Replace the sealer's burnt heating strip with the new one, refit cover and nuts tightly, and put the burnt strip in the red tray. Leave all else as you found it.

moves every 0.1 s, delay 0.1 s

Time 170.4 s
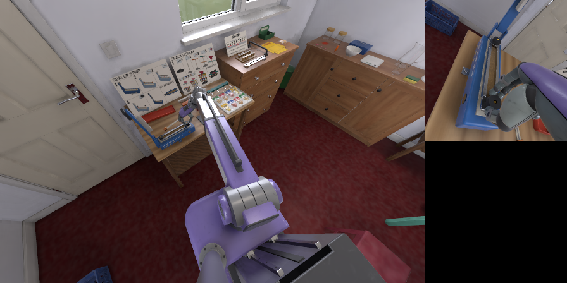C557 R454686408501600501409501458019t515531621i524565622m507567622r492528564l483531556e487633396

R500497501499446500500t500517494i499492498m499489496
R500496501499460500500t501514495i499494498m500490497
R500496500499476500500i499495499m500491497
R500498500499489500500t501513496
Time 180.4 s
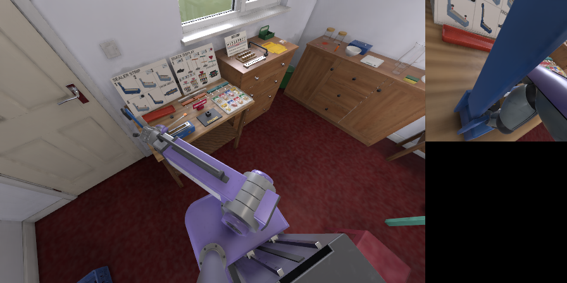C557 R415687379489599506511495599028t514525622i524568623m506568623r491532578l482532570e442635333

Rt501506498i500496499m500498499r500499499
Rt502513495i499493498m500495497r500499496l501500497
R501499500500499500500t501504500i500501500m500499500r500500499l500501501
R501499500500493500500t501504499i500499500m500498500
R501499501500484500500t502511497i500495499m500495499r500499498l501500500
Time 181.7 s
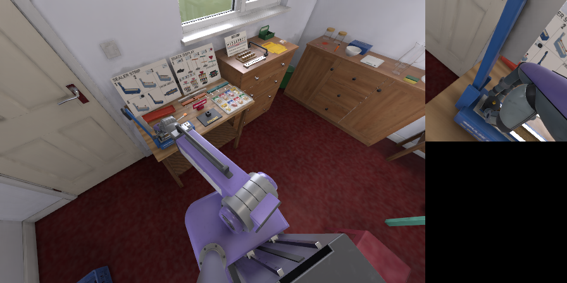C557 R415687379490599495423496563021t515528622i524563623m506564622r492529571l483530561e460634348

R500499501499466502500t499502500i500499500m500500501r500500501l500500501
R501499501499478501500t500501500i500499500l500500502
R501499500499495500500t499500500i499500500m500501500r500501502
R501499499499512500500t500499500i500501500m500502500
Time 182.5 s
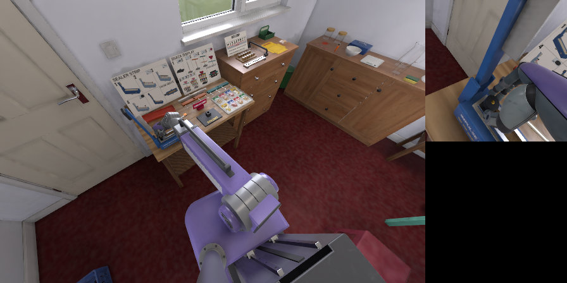C557 R415687379490599492415496553026t515525622i524566623m506566623r492530571l483531561e461635352

R500498498501548500500t500498500m500504500r500500504l500500502
R499498499501547500500t500505500i500494499m500497500r499501505l499502508
R500498500502546500500t500508500m500495500r499501504
R500498500502542499500
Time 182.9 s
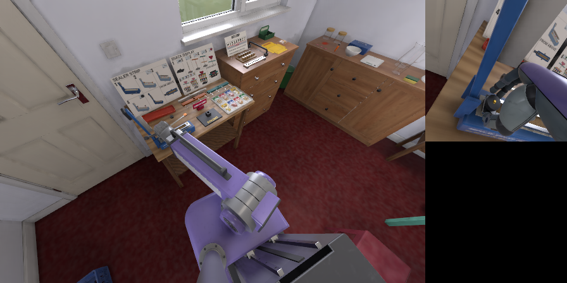C557 R415687379487599499465497594034t515522622i524571623m506571623r492530575l483531565e453634338

R500498500502531499500t500502500i500499500m500499500
R500498500501517499500t501508498i500497500m500497499r500500498l501500500
R501499500500501500500t501508497i500496499r500499496l501499498
R501499501500486500500t501511497i499494499m500495498l501499496
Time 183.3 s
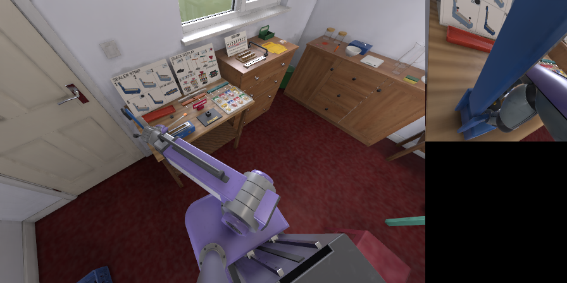C557 R415687379489599506508495600024t514527622i524565623m506567623r491531578l482532570e442635333

R502500501500471500500t502511497i499495499m500494498r500499496l501499496
R502500501500461500500t501510497r500499496l502499496
R502499501500456500500t500512497r500499496l502500496
R502499502500456500500i499495499r500499496l501500496
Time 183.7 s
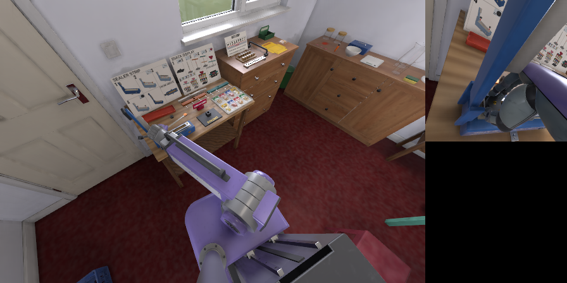C557 R415687379488599502474495596019t517529622i523563623m506565622r491530574l483531565e451635336

R501499502500456501500t498511497r500499496l501500496
R501499502500455501500t497509497i500496499m500496499r500499496l500500497
R501499502500456501500t497507498i500497500m500498500r500499496l500500497
R501499502499458501500t497504499i500498500m500499500l500500499
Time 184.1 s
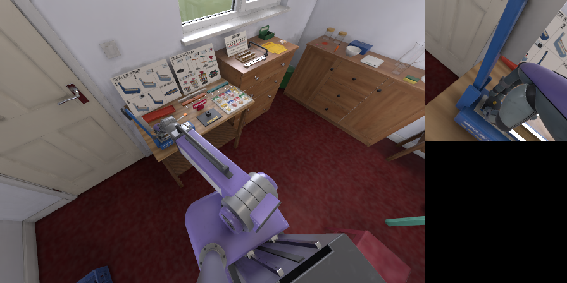C557 R415687379490599495423496564019t517529622i523563623m506565622r491529570l484531560e460634348

R500499502499466502500t499502500i499499500m500499500r500500501l500500501
R500499502499476501500t501500500i499500500m500500499
R501499502500488501500t500500499i500501500
Ri500501500m500502500
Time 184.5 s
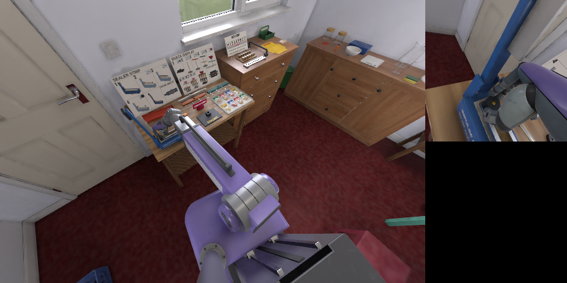C557 R415687379493599490402495522021t518528623i523563623m506565622r492529569l483531559e461635361

Rt498500500i500501500
Rt498498500i500504500m500504501
Rt498495500i500511500m500506500r500501502l500500502
Rt497495499i500508499m500505500r500502505
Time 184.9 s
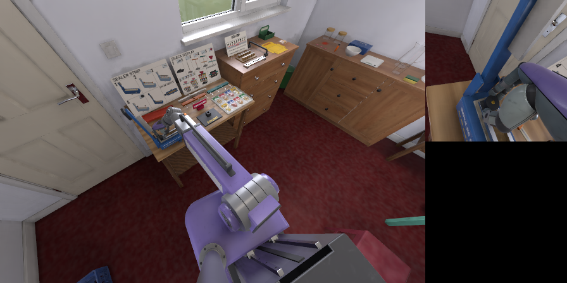C557 R415687379493599490402494518025t518526622i523565623m507567622r492529570l483531560e461635363

Rt498497499i500504499l499501508
Rt499500500r500502505
R501499499500506500500r500501504l499502507
R501499499500514500500l500501503
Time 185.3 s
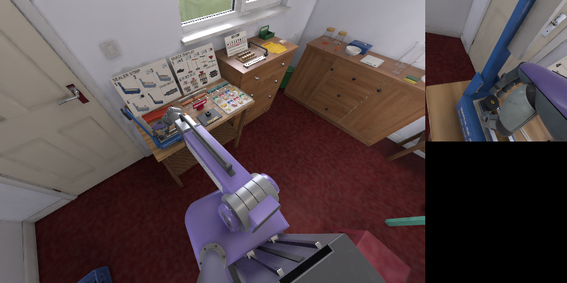C557 R415687379492599490402494519034t515522622i523571622m507572622r492531576l482531567e462635362

R501499499500527500500l500501502
R501500499500538499500l500500502
R501499498500545499500
R501499498500547500500
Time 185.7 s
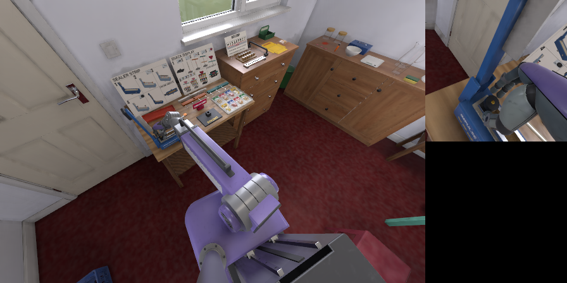C557 R415687379490599493418496557034t515523622i523572623m507572622r492531578l482532570e460635349

R501498498501547500500
R500498499502547500500t500501500i500502500
R500498499502546500500t500505500i500498500m500496500
R500498500502544500500
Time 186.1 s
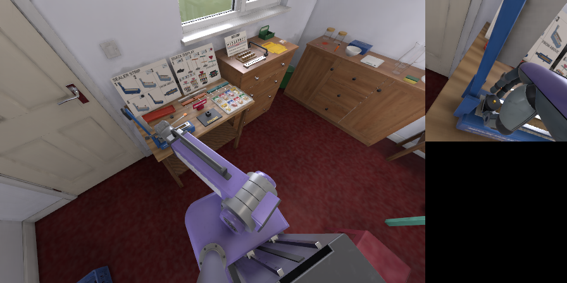C557 R415687379488599500469496595034t515523622i523573623m507572622r492531578l482532570e451634336

R500498500501534499500t500505500m500496500
R500498500501520499500t500504500i500497500m500496500
R501499500501503499500t500499500
R501500501500489499500t501499500
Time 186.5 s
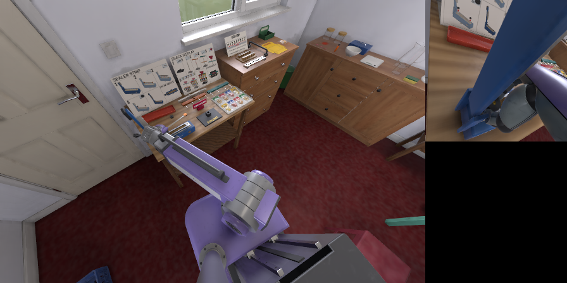C557 R415686379489599506508495600027t514527622i523570623m507567622r492531578l482532570e443634333

R501500501500474500500i500497500
R502500501499463500500m500501500
R502499500500457500500
R501499501500456501500t500508498m500497499r500500499l501500500
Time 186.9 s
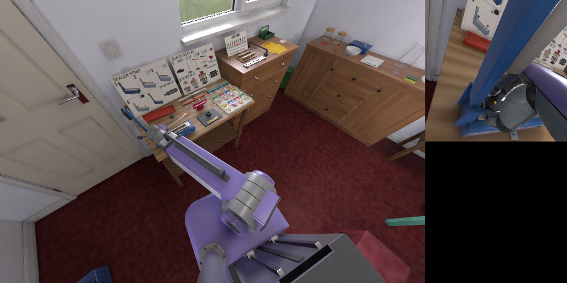C557 R415687379488599502477496597026t515526622i523567623m506566623r492531578l482532570e450634336

R501498502500455501500t501519494i499495499m499491497r500499496l501500497
R501498502500455501500t503527489i499490497m499486495l502499496
R501497502500456502500i499490497r500499496
R500497502499457502500t500521492i499493498m500490496r500499497l501500497
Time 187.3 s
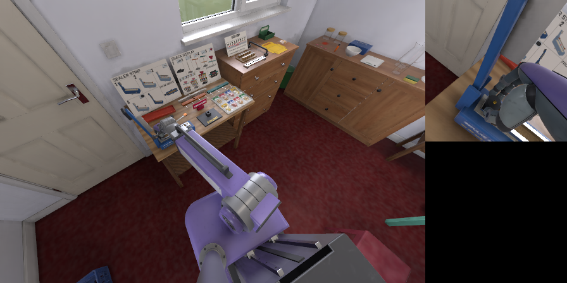C557 R415687379490599495425496566019t517530621i523564622m506564622r492531576l482532568e460635347

R500497502499465501500t499509498i499497500m500496499r500500499l500501500
R500497502499475501500t499499500i500501500m500501500r500501502l499501502
R501497502500492501500i500501500r500501502
R501498501500508501500t498499500i500501500m500502500
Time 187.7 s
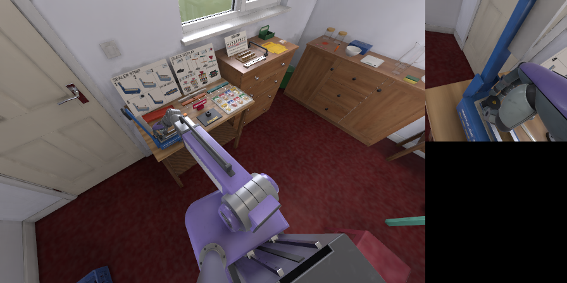C557 R415687379493599490403495523021t519528622i523564622m506564622r492530575l482532566e461635361

R501499500500526500500i500502500m500502500
R501499499499538500500t498499499i500503500m500503500
R501499498500545500500t499498499i500503500m500503500
R501499498501547500500m500503500
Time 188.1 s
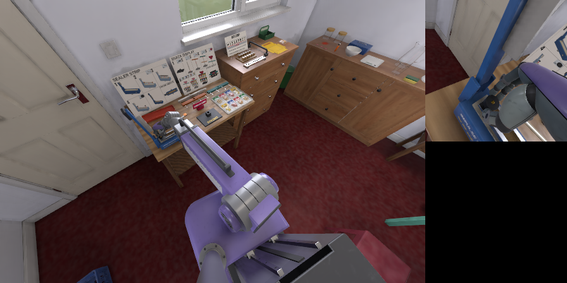C557 R415687379490599492414496550025t517526622i523567622m506566622r492531576l482532568e462635353

R500499498501547500500m500503500r500500501l500500501
R500499498501548500500t498500501i501503501m500500501r499500502l500500503
R500498499501546500500t498504501i501500501m500497501
R500498500502544499500i500498501
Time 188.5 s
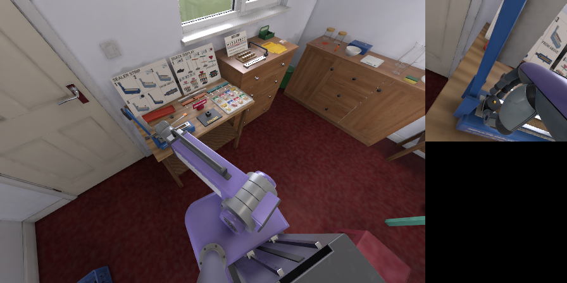C557 R415687379487599499462496592030t516524621i523569622m506569622r492531577l482532569e454635338

R500498500502533499500t500502500m500499500
R501498500501520499500t501507498i499495499m500496499r500500499l501500500
R501499500500503500500t502513496i499494498m500494497r501499496l502500497
R501499501500489500500t502514496i500494499m500493498l502499496
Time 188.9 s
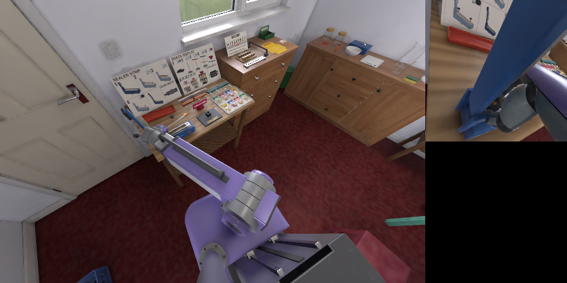C557 R415686379489599506508495600023t514527622i523565623m506566623r491531578l482532570e443635333

R501499501500475500500t502515496i500495499m500494498r500499496
R501500501500463499500t502519493i499493498m500492497r500499496l502499496
R501500501500456500500t501518494i499494498m500493497r500499496l501499496
R501499501500455501500t501515495i499495499m500494498r500499496
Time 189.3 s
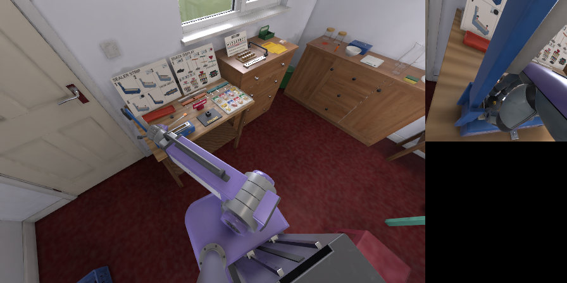C557 R415687379488599502477495597020t515529622i524564623m506564622r492530574l483531566e450634336

R501499502500456501500t500514496r500499496l501500496
R501499502500455501500t500514495r500499496
R500499502500456501500t499513496r500499496l501500497
R500499502499457501500t499511497i499496499m500496499
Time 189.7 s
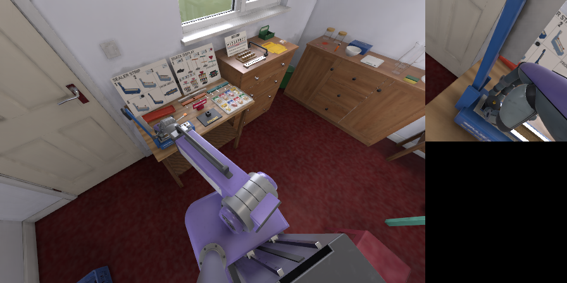C557 R415687379490599495425496566020t516529622i523565623m506564622r492529570l484530561e460634347

R500499502499465501500t499505499i500498500m500498500r500500499l500500501
R500499502499474501500t500501500i500501500m500501500r500501502
R500499501499485501500t499500500
Ri500501500m500502500
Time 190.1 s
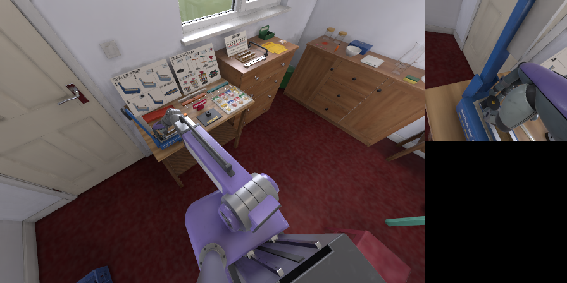C557 R415686379493599490402495520022t517528622i524565623m506564622r492529570l484530560e461635362

R501499500t499500499i500501500m500502500
R501499500500500500500t499499499i500503500m500503500
Rt499496499i500505500m500505500r500500501l500500502
Rt499495500i500505500m500505500r500501503
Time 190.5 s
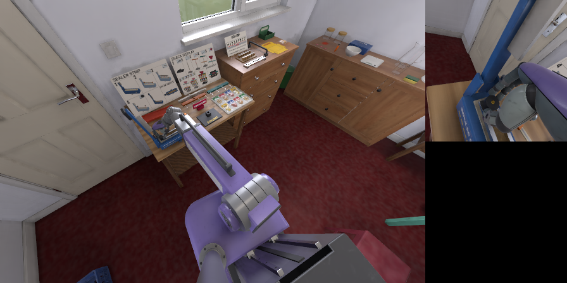C557 R415686379493599490402495518026t516526622i524567623m506567622r492529570l484530561e461635363

Rt499497500r499502504l499502506
R501499500500505500500i500503500r499502504
R501499499500512500500l499501505
R501499499500524500500i500502500r500500502l500500504
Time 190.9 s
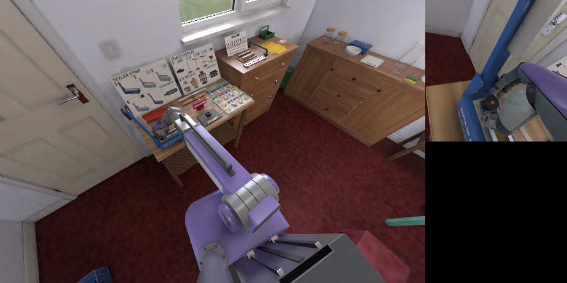C557 R415686379493599490402495520033t516523622i523571623m506571622r491531575l483531565e461635362

R502499499500537500500m500501500r500500502l500500504
R502500498500545500500
R501499497501547500500r500500501l500501502
R500499498501547500500i500499500
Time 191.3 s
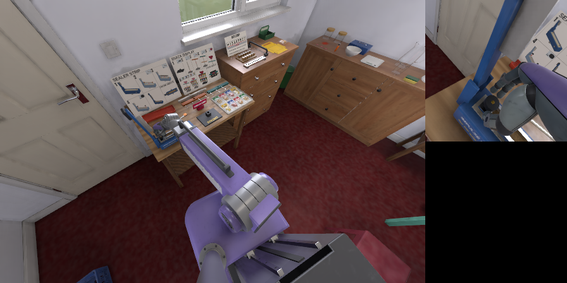C557 R415687379489599493421496561035t515522622i523573623m506572622r491531578l482531569e461635349

R500498499501547500500i501500500l500501501
R500498500501546500500t500503500i500497500m500497500
R500498500502544499500t500505500i500496500m500496500
R500498500502536499500i500495500
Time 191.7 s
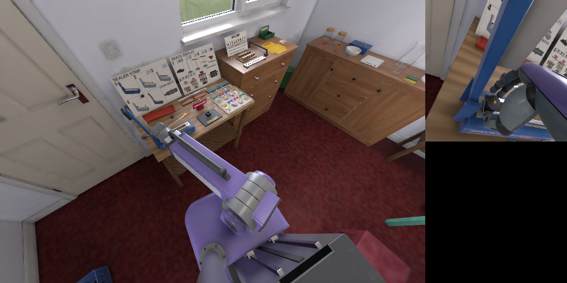C557 R415687379487599500474496597034t515523622i524572623m506572622r491531579l482532570e451634337

R501498500501523499500t500504500i500495500m500496500
R501499500501507499500t500503500m500496500
R501500500500492499500t500503499i500499500m500499500r500500499
R501500500500477500500t501512497i499496499m500496499r500499496l501500498
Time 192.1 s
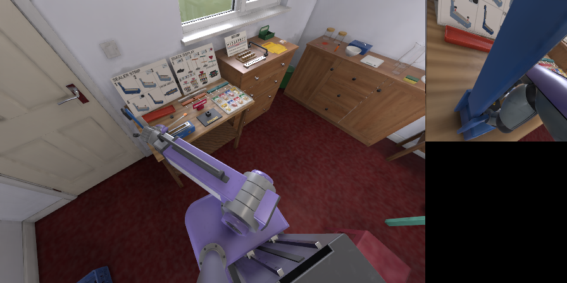C557 R415686379489599506508495600024t515527622i524566623m506567622r491531579l482532570e443634333

R502500501500465500500t502519493i499491498m500493497l501499496
R502499501500458500500t502522491i499490497m500491496r500499496l502499496
R502499502500455500500t501522491i499491497m500490496r500499496l502499496
R502498503500455501500i498490497m500489496r500499496l502500496
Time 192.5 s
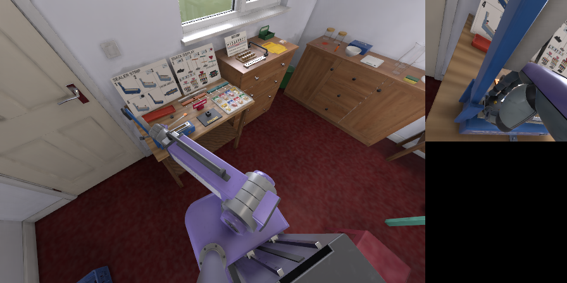C557 R415687379488599501466495594018t517531621i524563622m506565622r491531575l483531567e453634337

R501498503500455501500t499521492r500499496l501499496
R501498503500455501500r500499496l501499496
R501498503500456502500t498520493i499491498m500491497
R500498503499463502500t499510497i500496499m500496499r500500499l500500499
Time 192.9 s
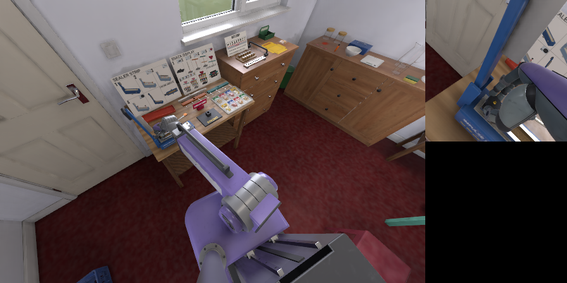C557 R415687379491599493413496550018t518531621i523563622m506564622r492529571l484530561e462635354

R500498503499473501500t500500499i500501500m500501500r500501502l500501502
R501498502500488501500t500500499
R501498501500505501500
R501499500500523500500t498501500i500501500m500502500
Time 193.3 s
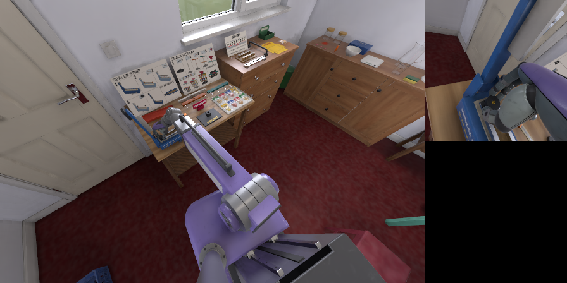C557 R415686379493599490402495521022t520528621i523564622m506565622r492530572l484531562e461635361

R501500500500536500500t498500500i500502500m500502500
R501500499500544500500t499498500i500504500m500504500
R501499498500547500500t499498500
R500498498500548500500t500498499
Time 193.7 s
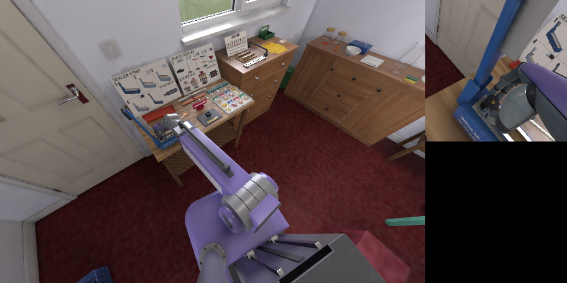C557 R415687379490599493421496561025t518527621i523567622m506567622r492530573l484531562e461635350

R500498499501547500500t498499500i500504501m500502501r500501503l499500503
R500498499502546500500t497503501i500500501m500498501r500501505l498502509
R500498500502544499500i500498501m500497501
R500498500501535499500t499504501i500494500m500496500
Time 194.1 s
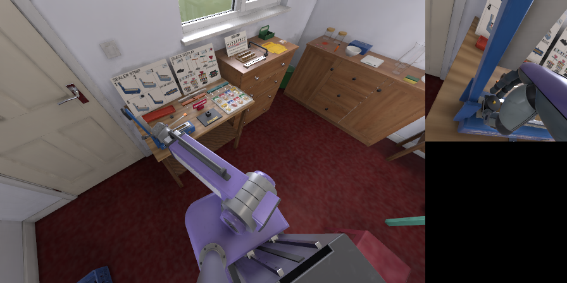C557 R415687379487599502482496598028t516526622i523570623m506569623r492531576l482532567e448634335

R501499500501523499500t500504499l500500502
R501499500501507499500t502511496i500493498m500495498r500499497l501499498
R501499501500492499500t502511496r500499496l502499496
R501500501500477500500t502512497i500495499m500495499r500499496
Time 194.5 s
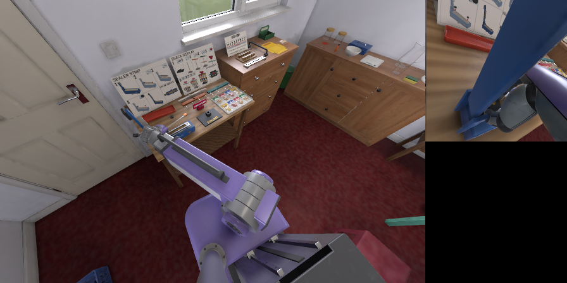C557 R415686379489599506506495600022t514528622i523564623m506565622r492531577l482532569e444634334

R501500501500465500500t502516495i499493499m500493498r500499496l502499496
R501499500500458500500t502523492i498490498m500491497r500499496l501499496
R501499501499455500500t502521492r500499496
R501499502500455501500t501518494i499492498m500493497r500499496l501499496
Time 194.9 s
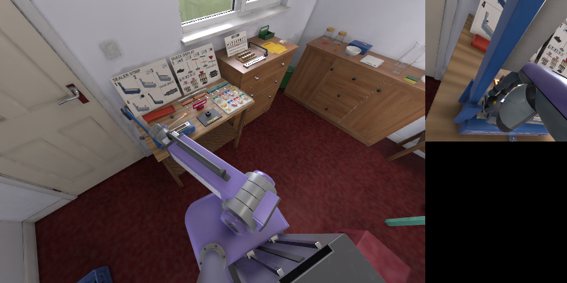C557 R415687379489599500458496591019t515530622i524563623m506565622r492529573l483530564e455634340

R501499502500455501500t500514496i499494499m500494498r500499496l501500496
R501499502500456501500t500512497i499496499m500496499r500499496
R500499502499456501500t499509497i499497499m500497499
R500499502499463502500t499505499i500498500m500498500r500500499
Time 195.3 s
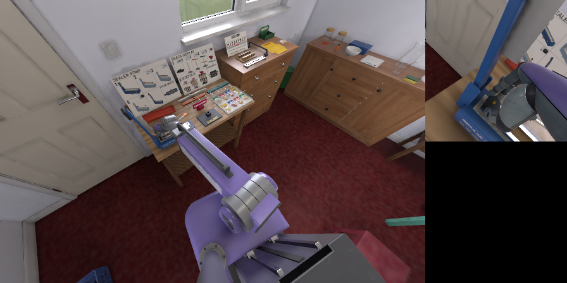C557 R415686379491599494417496556020t516529622i524564623m506564622r492528569l484530560e461634350

R500499502499472502500t500501500i501500500m500500499r500500502l500500502
R501499501499483501500t499500500i500501500m500501500
Rm500502500
R501499500500498500500t499500499i500501500
